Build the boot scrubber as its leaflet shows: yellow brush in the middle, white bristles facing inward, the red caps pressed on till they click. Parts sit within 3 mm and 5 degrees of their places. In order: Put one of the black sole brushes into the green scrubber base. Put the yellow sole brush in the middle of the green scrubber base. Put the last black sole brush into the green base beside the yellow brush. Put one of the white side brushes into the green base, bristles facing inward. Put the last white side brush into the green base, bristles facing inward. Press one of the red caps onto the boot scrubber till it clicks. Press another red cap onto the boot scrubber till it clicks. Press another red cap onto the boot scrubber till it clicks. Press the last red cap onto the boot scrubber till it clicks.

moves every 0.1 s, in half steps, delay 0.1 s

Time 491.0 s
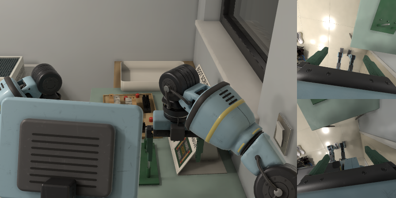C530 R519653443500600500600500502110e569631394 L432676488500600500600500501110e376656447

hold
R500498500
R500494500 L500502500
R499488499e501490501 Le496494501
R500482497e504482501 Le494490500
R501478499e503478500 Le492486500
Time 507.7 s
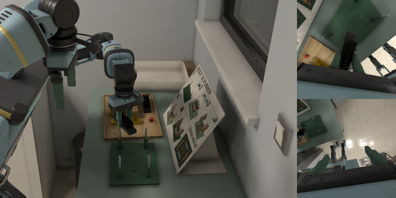C530 R450619460500600500497500400110e397597415 L481706559500600500412500452031e457654630

L491502458500534500500
L491500458500536500500
L491502460500536500500
L491502463500532500500
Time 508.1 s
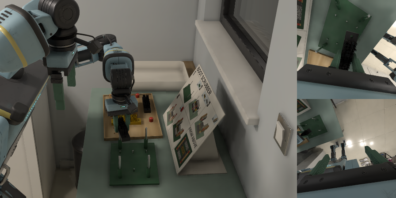C530 R450619460500600500497500400110e397597415 L479706549500600500403500477031e460653623

L493506470500526500500
L496510479500518500500
L499510490
hold
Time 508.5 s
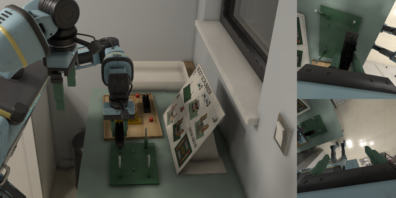C530 R450619460500600500497500400110e397597415 L478708544500600500400500494031e462654619

L500502500
hold
hold
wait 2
L501518501
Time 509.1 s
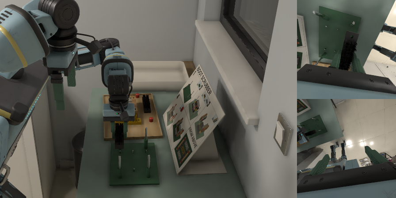C530 R450619460500600500497500400110e397597415 L478708544500600500400500493031e462654619

L503540500499500501500
L503562500
L503574500e501534501
L500578500e501534499
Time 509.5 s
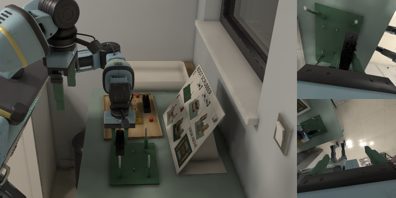C530 R450619460500600500497500400110e397597415 L478720544499600500400499493031e463661619

L500572500e501536499
L500556500e501530496
L500538500
L500522500
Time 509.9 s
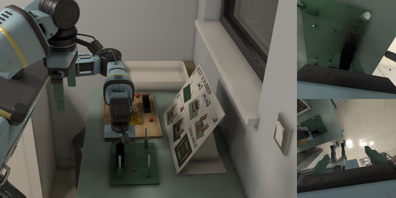C530 R450618460500600500497500400110e397597415 L478733544500600500400500494031e463667619

L500518500
L501516499
L500516500
L500510500
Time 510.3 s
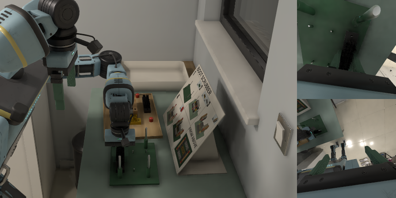C530 R450619460500600500497500400110e397597415 L478737544500600500400500494031e463669618

L501506501
hold
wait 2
L500500500
hold
